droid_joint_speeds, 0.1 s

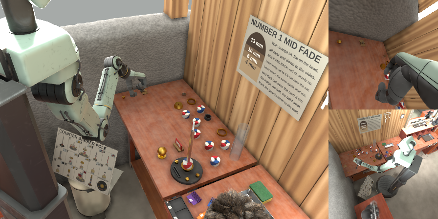R joints -22 22 100 -31 -93 10, 656 120 946, -3 -35 -94, 100 -7 -1, 17, tips 22 31 128, 23 82 130, 7 52 89, -13 48 79. Torso joints 672. Base. Camera -323 -575 1836, 68 37 -64, 51 -86 5

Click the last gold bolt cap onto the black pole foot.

[-0.27, 0.56, -0.73, 0.00, 0.09, 0.31, 0.85, 0.000, 0.000, 0.000, 0.000, 0.000, 0.000, 0.000, 0.000, 0.000, 0.000, 0.000, 0.000, 0.000, 0.000, 0.000, 0.00]
